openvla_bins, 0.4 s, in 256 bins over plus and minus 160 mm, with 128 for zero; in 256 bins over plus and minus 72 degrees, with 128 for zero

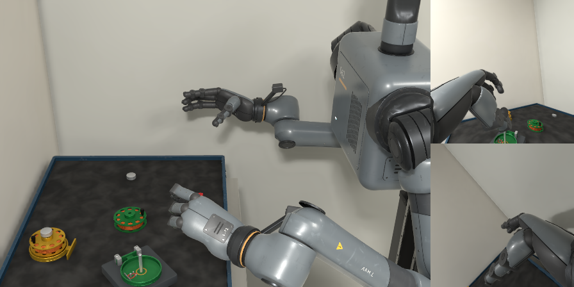R -33 -84 1434, -78 36 -52, -62 -55 56, 96, tips 17 -13 122, 29 106 123, 6 107 125, -18 107 121. L -48 121 1004, -42 8 90, 75 59 29, 19, tips 17 -21 108, 26 -71 109, 6 -44 75, -13 -40 66. Base. Camera 783, 0 -88 -48

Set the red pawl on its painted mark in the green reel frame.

128 128 128 128 128 128 255 128 128 128 128 128 128 128 128 128 128 128 128 129 123 163 106 135 147 53 128 128 128 128 128 128 128 128 128 128 128 128 128 128 128
